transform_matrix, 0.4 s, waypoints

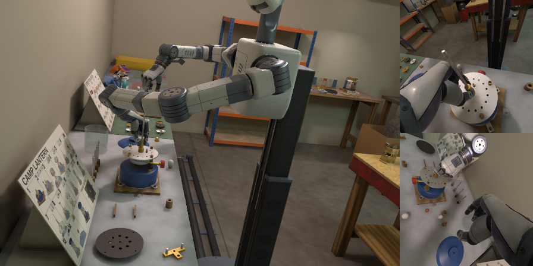R 445 -274 1133, 0 0 -100, 71 71 0, 27, tips 15 18 124, 15 76 125, 6 44 75, -10 40 67, -21 39 60. L 477 2 1000, -21 27 -94, 76 64 1, 2, tips 16 -34 124, 18 -59 125, 6 -45 63, -10 -42 56, -22 -42 51. Base. Camera 513 1325 1538, -19 -92 -33, -98 14 15
right matrix: -0.706 0.708 -0.005 0.445 0.708 0.706 0.001 -0.274 0.004 -0.002 -1.000 1.133; gripper: 0.027; thumb: 0.015 0.018 0.124; index: 0.015 0.076 0.125; middle: 0.006 0.044 0.075; ring: -0.010 0.040 0.067; little: -0.021 0.039 0.060
left matrix: -0.609 0.765 -0.210 0.477 0.716 0.644 0.268 0.002 0.340 0.012 -0.940 1.000; gripper: 0.002; thumb: 0.016 -0.034 0.124; index: 0.018 -0.059 0.125; middle: 0.006 -0.045 0.063; ring: -0.010 -0.042 0.056; little: -0.022 -0.042 0.051
base: 0.000 0.000 0.000

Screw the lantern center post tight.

right matrix: -0.706 0.708 -0.004 0.444 0.708 0.706 0.003 -0.274 0.005 -0.001 -1.000 1.133; thumb: 0.015 0.017 0.124; middle: 0.005 0.044 0.074; ring: -0.009 0.040 0.066
left matrix: -0.320 0.942 -0.105 0.475 0.881 0.336 0.333 0.001 0.349 0.014 -0.937 1.001; gripper: 0.000; thumb: 0.019 -0.056 0.116; index: 0.019 -0.040 0.117; ring: -0.009 -0.041 0.057; little: -0.021 -0.041 0.052
base: 0.000 0.000 -0.001
